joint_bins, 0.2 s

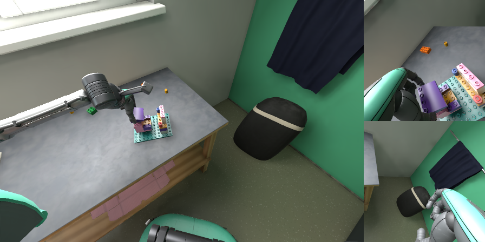R joints 63 113 -17 138 103 -71 41, 380 -298 355, 1 0 -100, 100 0 1, 28, tips 16 17 107, 16 76 108, 7 43 74, -10 40 66, -22 40 59. L joints 41 71 -39 131 36 -84 75, 477 286 113, 0 0 -100, -91 -41 0, 38, tips 15 -11 124, 15 -84 126, 6 -45 63, -10 -43 56, -22 -42 50. Torso joints 173. Base. Head 12 40. Camera 175 18 507, 59 16 -79, 20 -98 -5

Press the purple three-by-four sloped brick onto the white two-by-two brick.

128 128 128 128 128 128 128 74 128 128 128 128 128 128 128 128 128 128 128 128 128 128 128 127 129 128 129 127 128 129 61 128 128 128 128 128 128 128 128 128 128 128 128 128 128 128 128 128 128 128 128 128
